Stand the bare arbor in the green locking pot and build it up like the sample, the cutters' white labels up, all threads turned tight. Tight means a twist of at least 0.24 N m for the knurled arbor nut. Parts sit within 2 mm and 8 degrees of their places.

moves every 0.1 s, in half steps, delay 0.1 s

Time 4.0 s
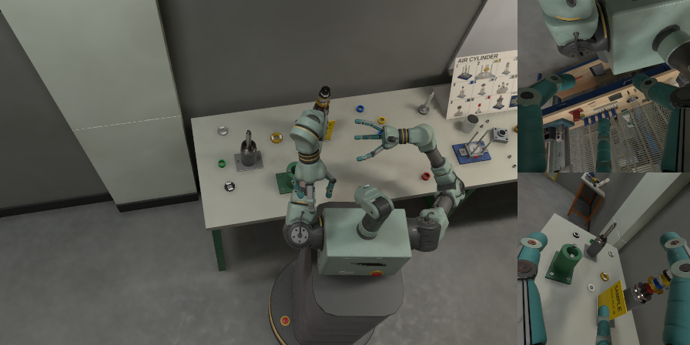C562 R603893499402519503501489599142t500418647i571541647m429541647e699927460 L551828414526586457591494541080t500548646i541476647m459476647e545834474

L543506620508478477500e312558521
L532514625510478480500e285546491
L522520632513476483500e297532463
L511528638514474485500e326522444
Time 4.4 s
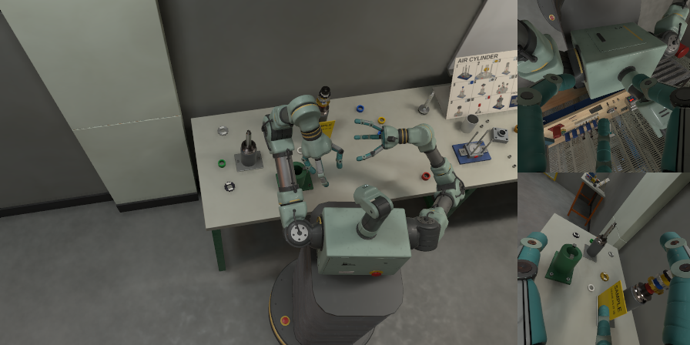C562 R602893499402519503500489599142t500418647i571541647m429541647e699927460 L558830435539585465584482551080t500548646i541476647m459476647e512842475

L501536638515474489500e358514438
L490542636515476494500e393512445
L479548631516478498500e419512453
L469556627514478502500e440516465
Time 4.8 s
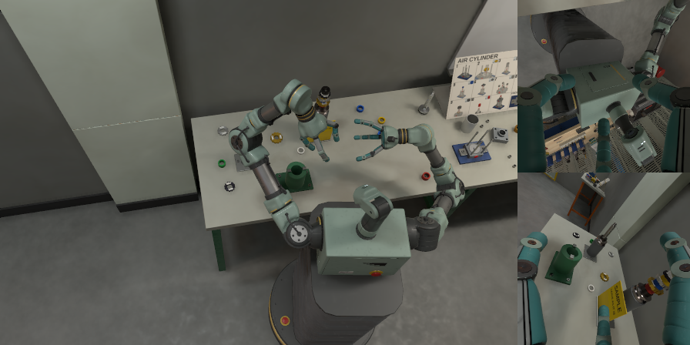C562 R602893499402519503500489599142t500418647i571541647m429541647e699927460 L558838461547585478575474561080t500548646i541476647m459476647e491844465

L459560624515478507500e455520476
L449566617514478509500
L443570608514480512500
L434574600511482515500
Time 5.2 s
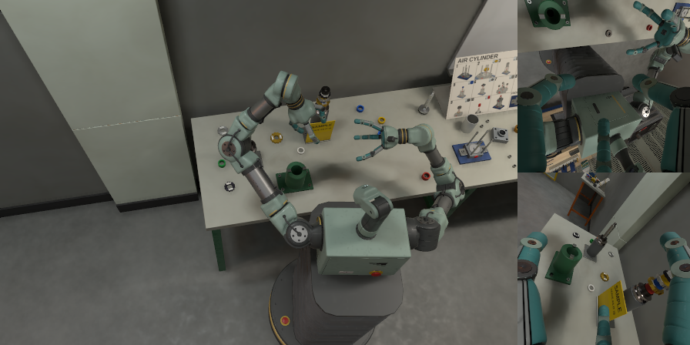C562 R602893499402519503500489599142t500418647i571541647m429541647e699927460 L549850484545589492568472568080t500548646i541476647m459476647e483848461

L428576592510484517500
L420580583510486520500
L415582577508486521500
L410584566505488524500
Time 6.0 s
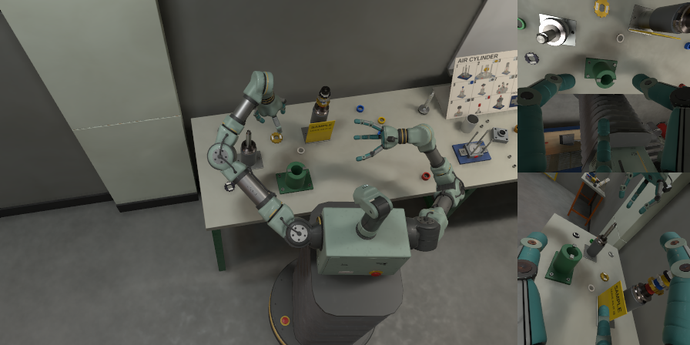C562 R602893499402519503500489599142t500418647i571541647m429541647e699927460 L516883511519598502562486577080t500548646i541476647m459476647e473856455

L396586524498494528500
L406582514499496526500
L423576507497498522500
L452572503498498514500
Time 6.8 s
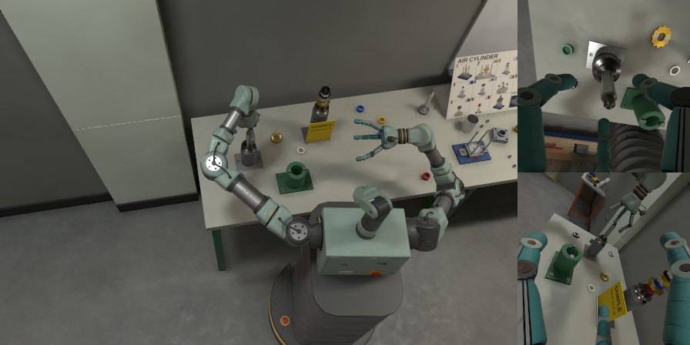C562 R602893499402519503500489599142t500418647i571541647m429541647e699927460 L494913515500600500561500579080t500548646i541476647m459476647e467868452

hold
hold
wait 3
L502494496
hold
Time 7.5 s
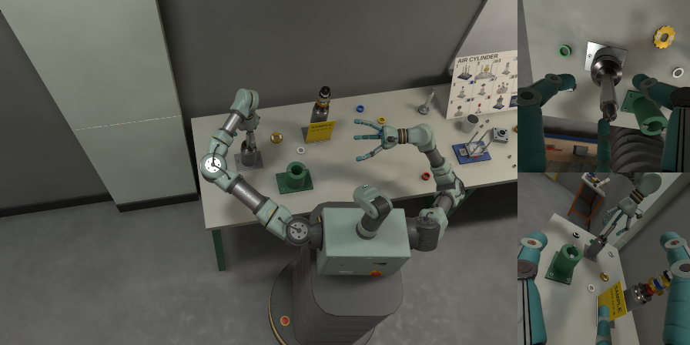C562 R602893499402519503500489599142t500418647i571541647m429541647e699927460 L494914515500600500561499579080t500548646i541476647m459476647e466869452

hold
hold
L503500498500484500500t500494501i495503500m505503500
L503506498500464500500t500488501i490506500m510506500
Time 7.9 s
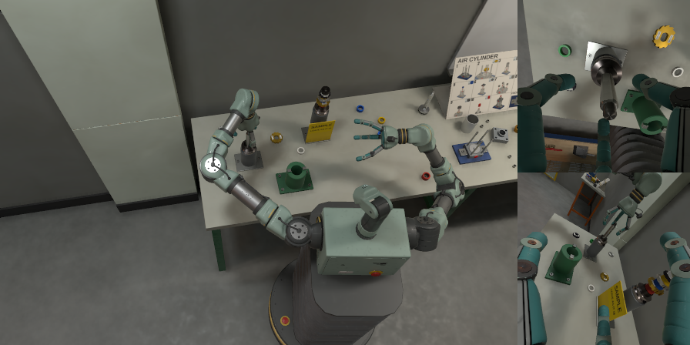C562 R602893499402519503500489599142t500418647i571541647m429541647e699927460 L495914515500600500559499581077t500547646i540476647m460477647e466869452

L506514498500438500500t500488500i490506500m510506500e505524514
L506518498500418500500t500487500i489506500m511506500e503532510
L506522498500402500500t500492500i493505500
L504524499500396500500t500491497i489507496m511506496
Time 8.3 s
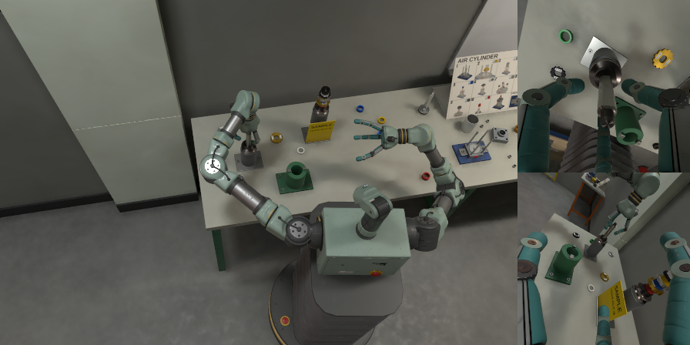C562 R602893499402519503500489599142t500418647i571541647m429541647e699927460 L495917515500600500515499599048t500531647i528484647m472484647e466874453

L505524496498396501500t500497500i497502500m503502500
L506522498500402500500t500493498i492504497m508505497
L506516498500420500500t500483494i480511491m520512491
L503512498500442500500t500498499i496502499m504502499
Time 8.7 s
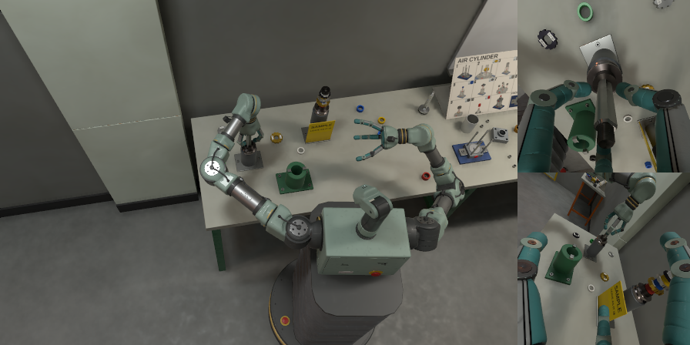C562 R602893499402519503500489599142t500418647i571541647m429541647e699927460 L496922515500600500455500589022t500520644i516490643m484491643e466879453

L503504498500468500500t500507503i507496504m492495504
L502502499500486500500t500511504i511493505m488494505
L502498499t500505502i507496503m493496503
Li502499501m498499501
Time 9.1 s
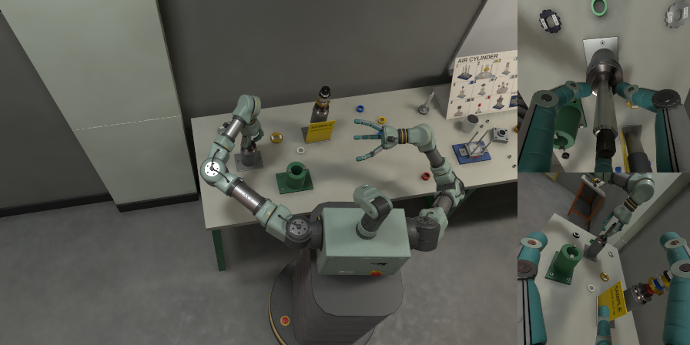C562 R602893499402519503500489599142t500418647i571541647m429541647e699927460 L496923515500600500442500581039t500527647i524486647m476486647e466881454

hold
Lt500496500i496502500m505503500
Lt500495500i495503500
Lt500495500i495503500m506503499
Lt500495500i495503499m506503499
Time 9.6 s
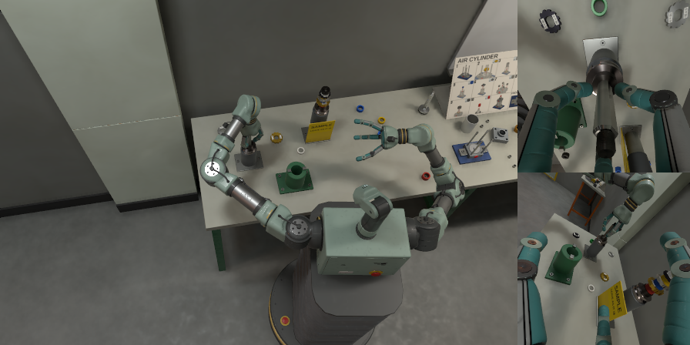C562 R602893499402519503500489599142t500418647i571541647m429541647e699927460 L496923515500600500442500582029t500523647i520489647m481489647e466881454

Lt500495500i495503500m505503500
Lt500495500i495503500m504503500
Lt500495500i496503500m504503500
Lt500495500i495503500m501501500
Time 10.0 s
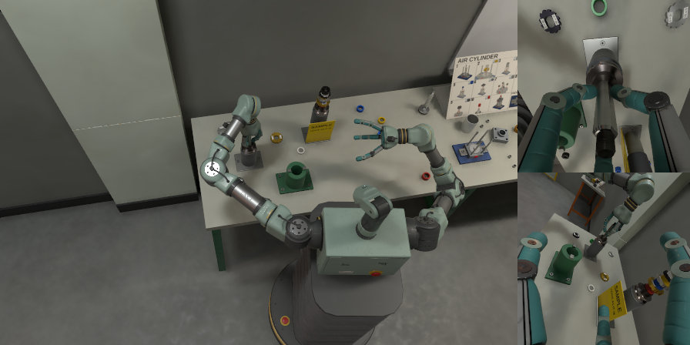C562 R602893499402519503500489599142t500418647i571541647m429541647e699927460 L496923515500600500442500582018t500517647i515492647m485491647e466881454

Lt500495497i493504496m507504496
Lt500486492i481511488m519511488
Lt500482490i477513484m524514484
Lt500483491i478512485m522513485
hold
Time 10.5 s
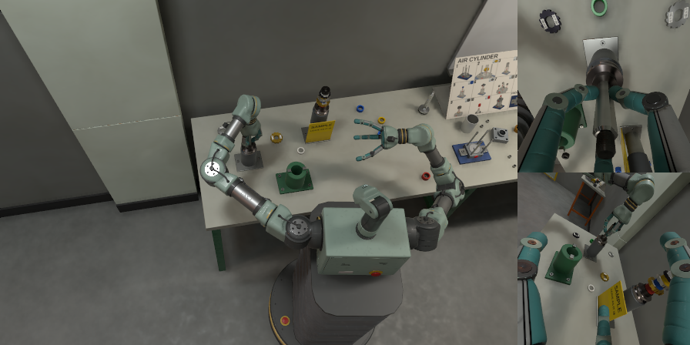C562 R602893499402519503500489599142t500418647i571541647m429541647e699927460 L496923515500600500442500582015t500516646i513493646m487492646e466881454

hold
L500476497
L500454497
L503426498t500482490i477513484m523513484
L505408496t500480488i475514481m526515481
L506392495t500477487i472516479m528516479
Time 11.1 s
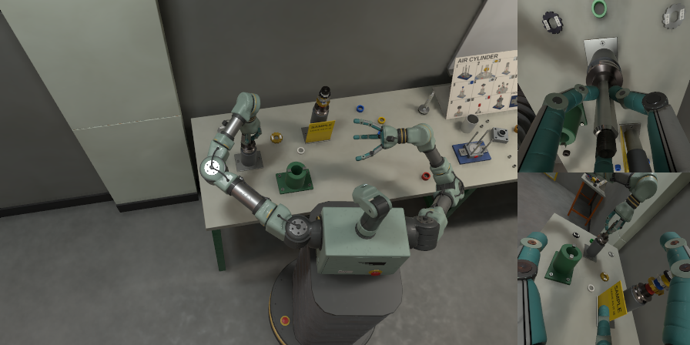C562 R602893499402519503500489599142t500418647i571541647m429541647e699927460 L496916516500600500442500582015t500516646i513493646m487492646e467875454

L505392496t500477486i471517477m530517477
L506394495e522422503
L511402492501502502500t500477486m529517477e524424502
L536410478501508502500e523434501
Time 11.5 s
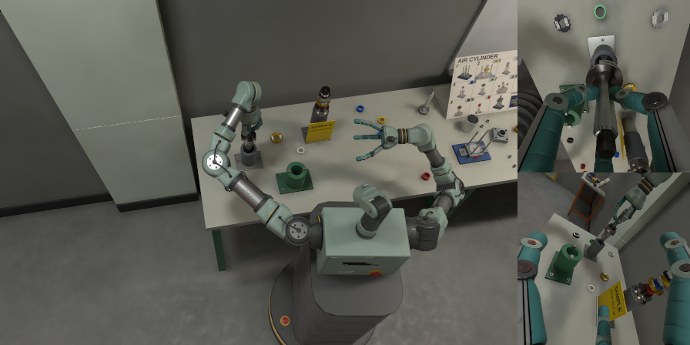C562 R602893499402519503500489599142t500418647i571541647m429541647e699927460 L496899515500600500442500582014t500515646i513493646m487492646e470862454

L567424463500516500500e523444501
L591442448500522500500e520458503
L602458443500526500500e521470509
L604470442500528500500e522484516
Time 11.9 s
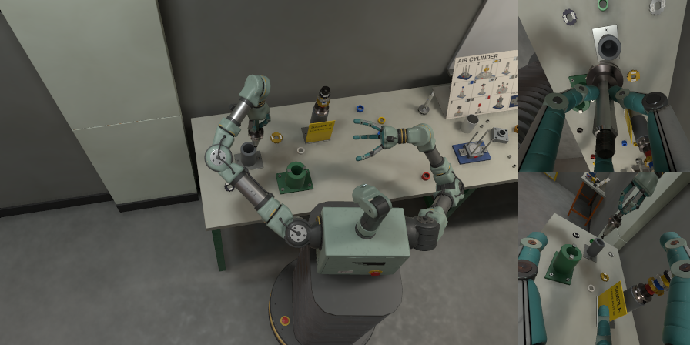C562 R602893499402519502500489599142t500418647i571541647m429541647e699927460 L508887509500600500451500587014t500515646i513493646m487492646e473854454

L602478443500530500500e527488523
L605484443500530500500e530496530
L605490443500530500500e533500535
L602500443497526500500e541504542
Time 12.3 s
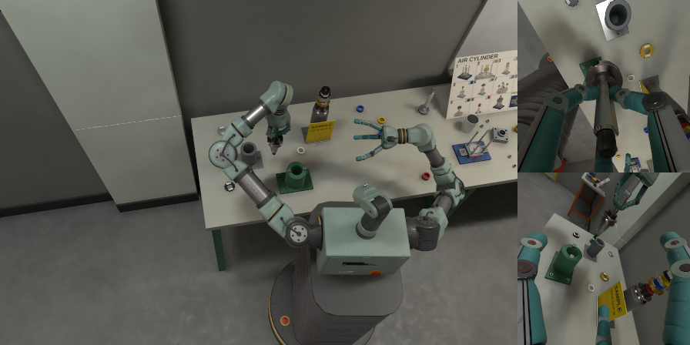C562 R602893499402519503500489599142t500418647i571541647m429541647e699927460 L527885499499600501469499595014t500515646i513493646m487492646e478853459

L594508446497522500500e542512544
L575518457499516498500e533520538
L550522471500512500500e521524529
L525514484e510518517
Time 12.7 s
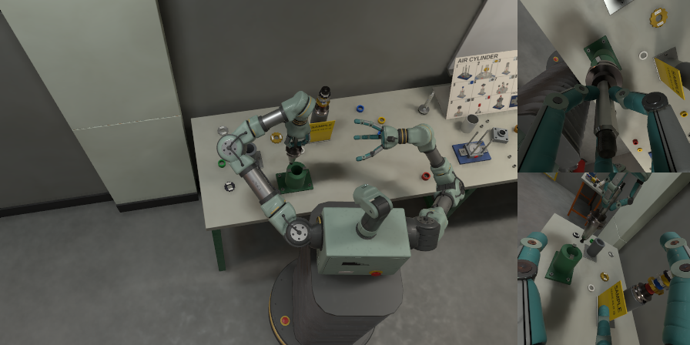C562 R602893499402519503500489599142t500418647i571541647m429541647e699927460 L543889490499600500482500598014t500515646i513493646m487492646e484856466

Le506506508
hold
hold
hold
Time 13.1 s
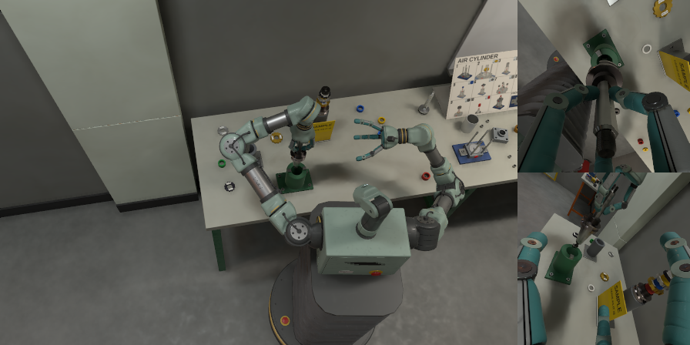C562 R602893499402519503500489599142t500418647i571541647m429541647e699927460 L545891489499600500483500599014t500515646i513493646m487492646e484858467

L506502495
L509518496
L511538495502502499500
L508550494
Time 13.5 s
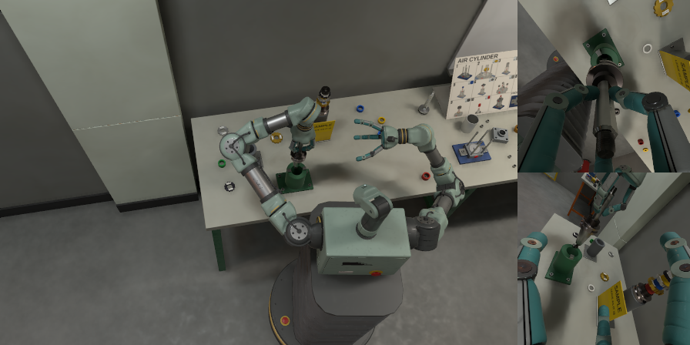C562 R602893499402519503500489599142t500418647i571541647m429541647e699927460 L546896489499600500484500599014t500515646i513493646m487492646e484861468

L504560495
L502566496500500500500
L502566496i470516477m528518478
L502562496
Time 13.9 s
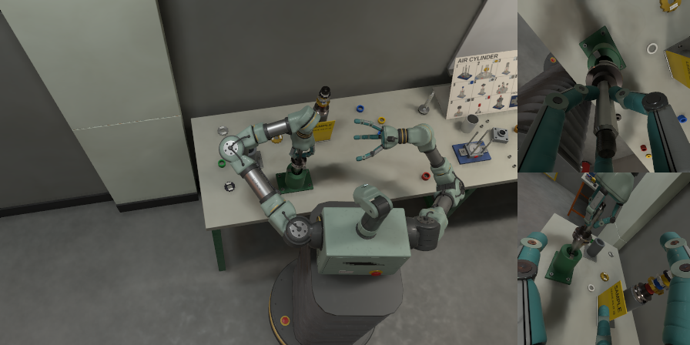C562 R602893499402519503500489599142t500418647i571541647m429541647e699927460 L547907489500600500484500599014t500515646i513493646m487492646e483871469

L500548497
L500534497
L500520497
L502514496
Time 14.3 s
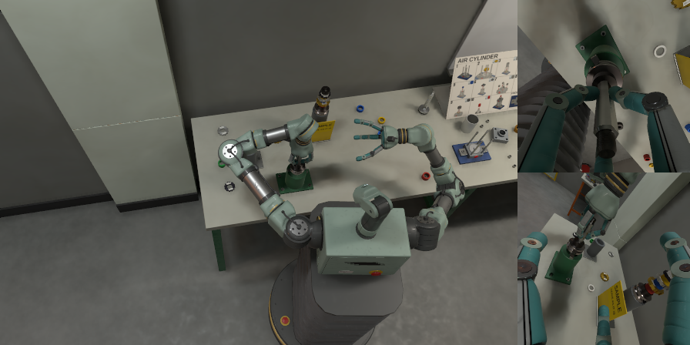C562 R602893499402519503500489599142t500418647i571541647m429541647e699927460 L547918489500600500484500599014t500515646i512493646m487493646e482877469

L502510496
L502506496
L500500497
hold
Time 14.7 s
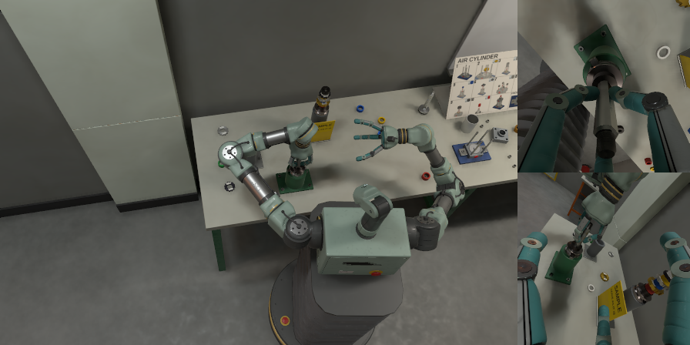C562 R602893499402519503500489599142t500418647i571541647m429541647e699927460 L547921489500600500484500599014t500515646i512493646m487493646e482879469

hold
hold
R506512501496502491500t500508500i493496500m507496500 L500500497t500488494i484509491m516509491
R513530508493506480500t500512500i490494500m510494500 L500496497t500501500i499500500m501500500
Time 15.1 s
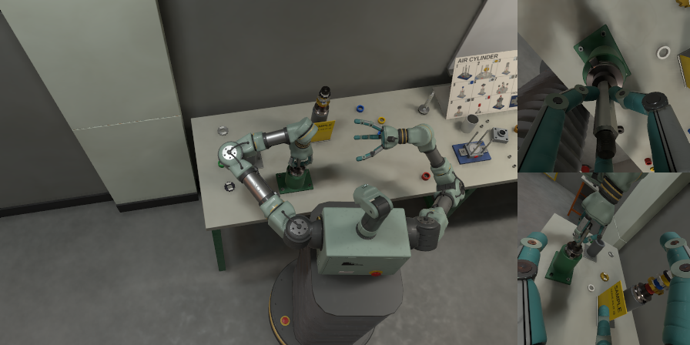C562 R602893499402520503501490599142t500420647i569540647m431540647e699926460 L547921489500600500484500599014t500515646i512492646m486493646e482879469

R526554516485510466500t500511500i491495500m509495500 L500480497t500502500i501499500m499499500
R540570521480514455500t500508499i491495499m509495499 L500458497t500502500i502499500m498499500
R562584524475520446500t500506500i491495500m509495500 L500430497t500503499i503499499m497499499
R582590524474526440500t500505500i491495500m509495500 L500408497t500507500i508496500m493496500
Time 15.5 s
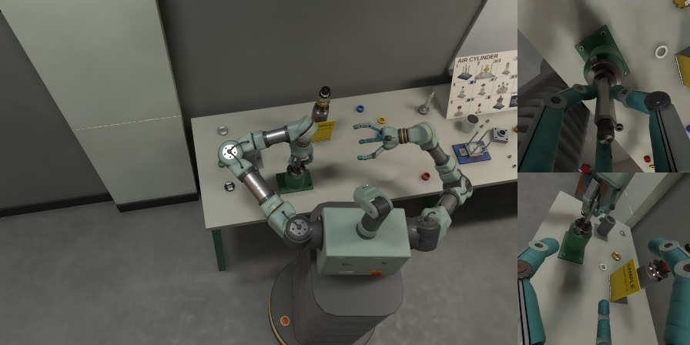C562 R609907503411545506507500600114t500434647i556532647m444532647e706918459 L547915489500600500484500599021t500519646i515491647m484491647e482875469

R600590521472530441500t500506500i490494500m510494500 L500394497501498502500t500515501i515492500m487492500
R609582517473532443500t500507500i490494500m510494500 L493388498504494502500t500516500i516491500m485491500
R617574511473534446500t500508500i490494500m510494500 L466386500507482502500t500512500
R622566508475536449500t500508500i490494500m510494500 L434392504510468503500
